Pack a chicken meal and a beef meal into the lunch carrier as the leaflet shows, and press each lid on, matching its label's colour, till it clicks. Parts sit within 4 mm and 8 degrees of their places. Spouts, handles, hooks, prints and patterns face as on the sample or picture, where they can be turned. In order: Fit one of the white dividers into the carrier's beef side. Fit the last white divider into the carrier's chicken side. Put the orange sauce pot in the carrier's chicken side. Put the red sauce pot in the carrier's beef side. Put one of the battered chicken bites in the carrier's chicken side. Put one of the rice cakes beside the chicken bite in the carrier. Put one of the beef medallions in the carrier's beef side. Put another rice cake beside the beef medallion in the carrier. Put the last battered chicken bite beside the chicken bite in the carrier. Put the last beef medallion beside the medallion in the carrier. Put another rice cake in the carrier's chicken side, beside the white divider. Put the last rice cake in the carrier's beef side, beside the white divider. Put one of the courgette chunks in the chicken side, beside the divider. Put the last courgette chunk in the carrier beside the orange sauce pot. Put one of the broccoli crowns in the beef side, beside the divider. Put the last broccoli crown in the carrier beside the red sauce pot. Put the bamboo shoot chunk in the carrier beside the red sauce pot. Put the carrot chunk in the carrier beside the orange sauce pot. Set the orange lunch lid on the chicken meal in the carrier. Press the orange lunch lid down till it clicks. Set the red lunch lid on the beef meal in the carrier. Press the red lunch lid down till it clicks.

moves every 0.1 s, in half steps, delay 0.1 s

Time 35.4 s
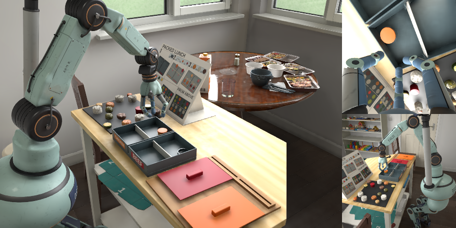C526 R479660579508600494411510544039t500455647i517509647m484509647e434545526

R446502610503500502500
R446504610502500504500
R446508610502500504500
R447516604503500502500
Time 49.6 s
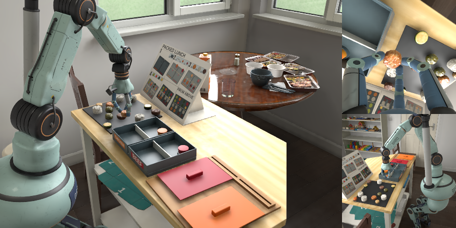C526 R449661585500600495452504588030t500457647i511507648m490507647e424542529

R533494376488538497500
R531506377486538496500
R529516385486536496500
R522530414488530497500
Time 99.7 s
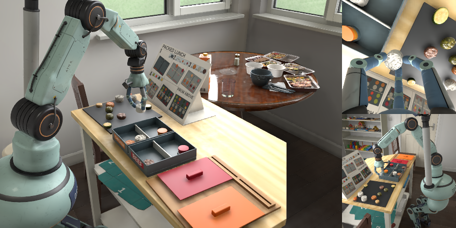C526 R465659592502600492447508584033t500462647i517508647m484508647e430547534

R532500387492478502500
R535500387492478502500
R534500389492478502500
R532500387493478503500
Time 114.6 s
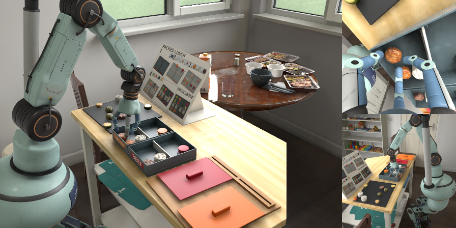C526 R454670556485598488591509459040t500454647i516509646m484510647e430541520

R488446566503504495500
R483466596506504494500
R479490613507504493500
R476502618505506492500
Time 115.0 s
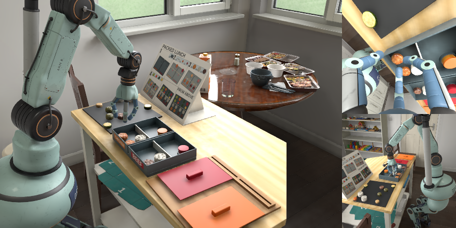C526 R451660569489599491590506457040t500454647i516509646m484510647e426539520

R474506621508508491500
R476516618510506492500
R480528608508506491500
R486542577508506491500
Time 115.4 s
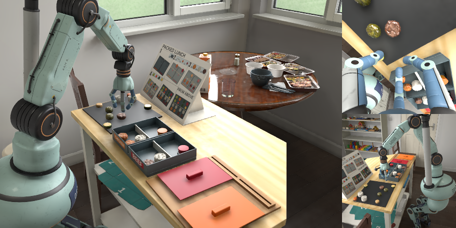C526 R446662595495600496588502453040t500454647i516509646m484510647e426545533

R492546542507504493500
R496530517
R500510504503500499500
hold
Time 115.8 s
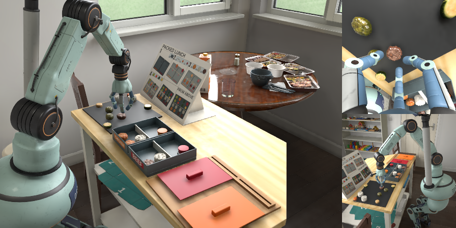C526 R444670606500600499587500451040t500454647i516509646m484510647e426550543

hold
R502516497
R502532494
R502536497
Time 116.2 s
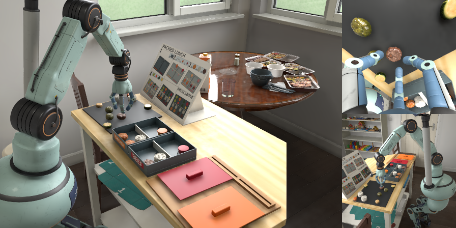C526 R444671606500600500587500451040t500454647i516509646m484510647e426551543

R501530498
R501520498
R501512498
R503506499
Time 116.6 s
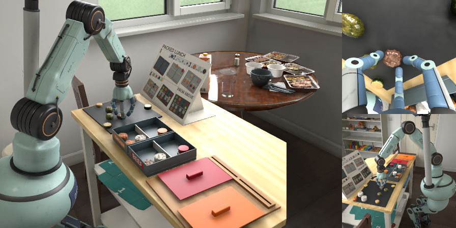C526 R445677605500600500587500451040t500454647i516509646m484510647e428553546

hold
R500500500
hold
Rt500503500i496498501m504498501
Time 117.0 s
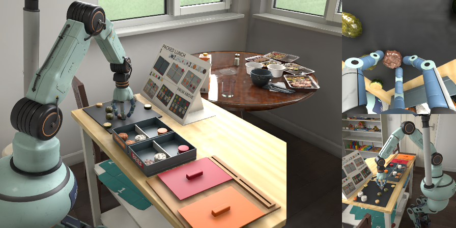C526 R445678605500600500587500451040t500453647i516509646m484510647e428554546

hold
Rm504497500
Rt500502500i495497499m504497499
Rt500503499i494496499m506496498
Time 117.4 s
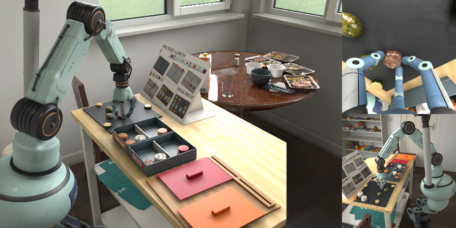C526 R445678605500600500587500451035t500455647i514508648m487508648e428554546

Rt500505499i494496498m507496497
Rt500506498i493495497m508495496
Rt500508499i492495496m508495496
Rt500509499m508495496
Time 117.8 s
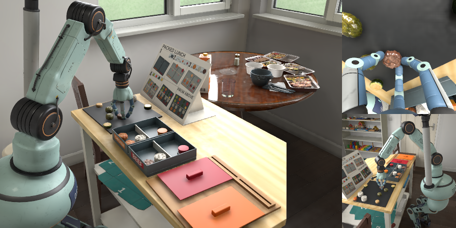C526 R445678605500600500587500451031t500456646i511507648m489507647e428554546

Rt500510499i493495496
hold
hold
R500484500
R501464498
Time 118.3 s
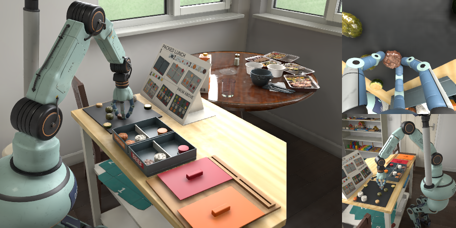C526 R445678605500600500587500451030t500457647i511507648m489507647e428554546

R504438491499500502500
R508422477498500503500
R520428444497498505500
R533448409497498505500
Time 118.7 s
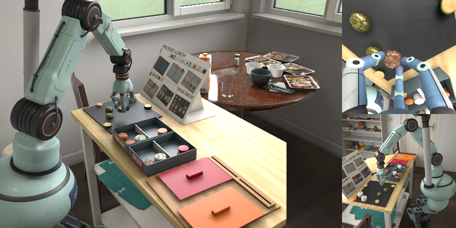C526 R446666603499600500587501451030t500457647i511507648m489507647e426548539

R541472388498498506500
R543492382496498507500
R544500381496496507500
R543502378496496507500
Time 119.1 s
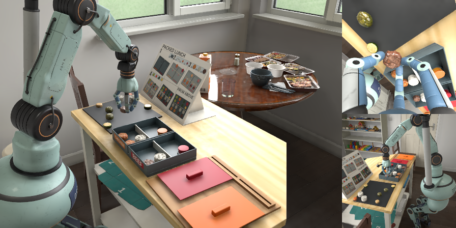C526 R454659580495600498588504452030t500457647i511507648m489507647e426540523

R543502378494498506500
R544502381493498507500
R545502379496498507500
R545502379496498507500
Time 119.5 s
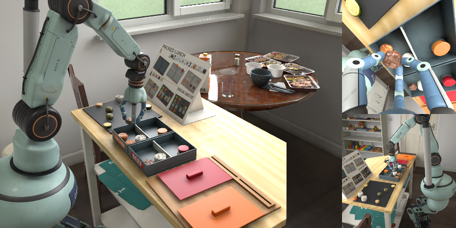C526 R463659554489599496588508454030t500457647i511507648m489507647e426537511

R544508381494496506500
R541516388495496504500
R531528415495498504500
R520536446495498504500
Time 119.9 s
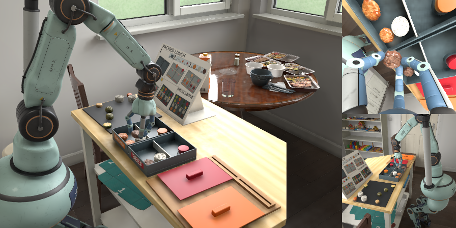C526 R472660529484599494589512456030t500457647i511507648m489507647e428536505

R511528476
hold
hold
R500500500
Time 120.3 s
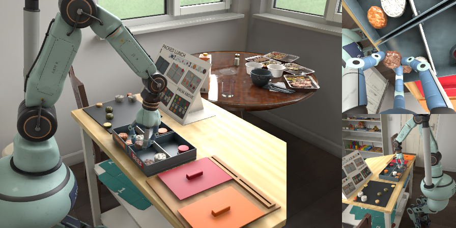C526 R474665521482598492589513456030t500457647i511507648m489507647e432538505

R501504498
R501518498500502500500
R502532501503502499500
R502536501
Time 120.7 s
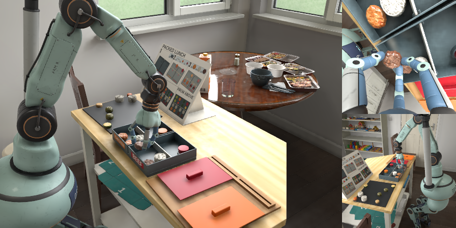C526 R474667521482598492589512456030t500457647i511507648m489507647e434539505

R500534500
R500526500500500500500
R500518500
R502512501
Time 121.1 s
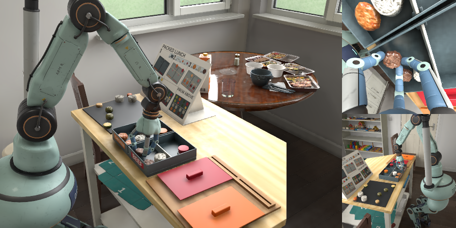C526 R474674521482598493589513455030t500457647i511507648m489507647e439542507

R500508500
hold
hold
hold
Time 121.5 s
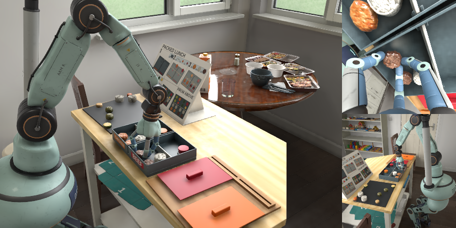C526 R475676521482598493589513455030t500457647i511507648m489507647e440543507

Rt500493500i503502500m496502500
Rt500490500i504502500
Rt500489500i504502500
Rt500497500i502501500m497502500
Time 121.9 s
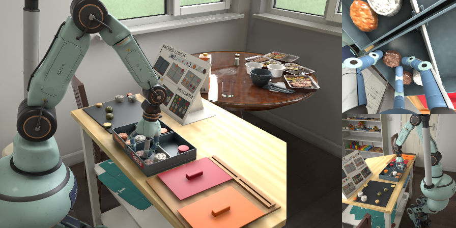C526 R475676521482598493589513455039t500449647i514508648m487508647e440543507

Rt500504500m499500500
Rt500506500i500500499
hold
Rt500502500
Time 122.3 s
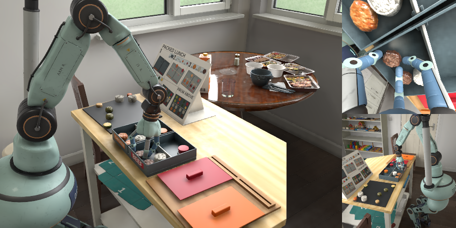C526 R475676521482598493589513455039t500452647i515509647m485509647e440543507

hold
Rt500501500
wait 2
R500490500
R500476500
R500460500
R498448506
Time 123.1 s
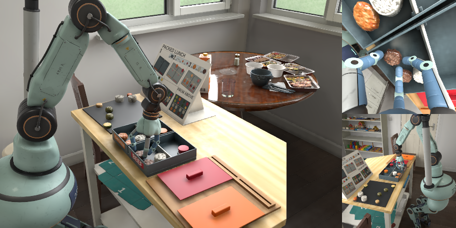C526 R475673521482598493589513455038t500453647i515509647m485509647e438541507

R494444534500502500500
R489446569501504498500
R484466599501504498500
R479488617501504498500
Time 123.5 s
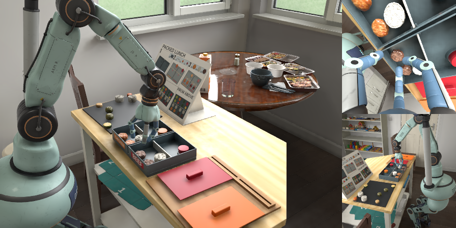C526 R473662529483598493588512454038t500453647i515509647m485509647e430537506

R477500623502506497500
R478502622504508498500
R480502623504508498500
R479502625504506498500
